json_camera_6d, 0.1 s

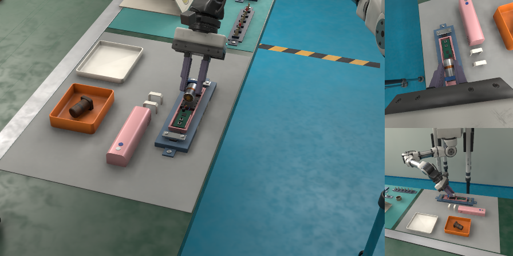R -3 -88 1280, -20 98 0, -96 -20 18, 23. Base. Camera 792, 3 -78 -63
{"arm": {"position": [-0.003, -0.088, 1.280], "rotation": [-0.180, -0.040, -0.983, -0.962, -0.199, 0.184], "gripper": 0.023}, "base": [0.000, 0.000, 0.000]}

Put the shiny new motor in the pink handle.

{"arm": {"position": [-0.003, -0.084, 1.284], "rotation": [-0.180, -0.040, -0.983, -0.962, -0.199, 0.184], "gripper": 0.015}, "base": [0.000, 0.000, 0.000]}
